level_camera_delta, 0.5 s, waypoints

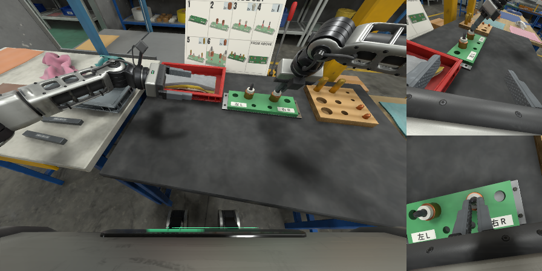R 282 303 423, 8 88 46, 98 0 -18, 11. L -51 266 392, 98 21 7, 7 0 -100, 110. Base. Head 0 55. Camera 1204, 0 82 57, 100 0 0

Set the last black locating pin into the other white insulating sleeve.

R500508500500500500496 B500500500
